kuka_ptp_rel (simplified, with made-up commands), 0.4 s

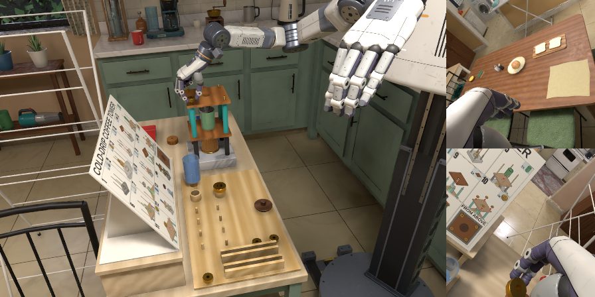R joints -32 56 43 105 51 -67 20, 393 -619 311, -1 -2 -100, 89 -46 0, 20, tips 15 29 124, 24 63 126, 6 64 125, -10 43 56, -22 42 51. L joints 99 29 -74 108 67 -98 74, 539 57 562, 0 0 -100, -100 0 0, 96, tips 15 12 123, 21 -106 124, 4 -106 125, -13 -107 122, -28 -104 102. Torso joints 869. Base. Camera 999 305 773, -53 -67 -52, -76 64 -5

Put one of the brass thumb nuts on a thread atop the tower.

R: PTP_REL {A1 -0.34, A2 -0.45, A3 2.30, A4 -1.60, A5 1.37, A6 -0.78, A7 -1.39}
R: GRIP(5.0)
L: PTP_REL {A1 0.02, A2 0.00, A3 0.01, A4 0.06, A5 0.01, A6 -0.03, A7 0.05}
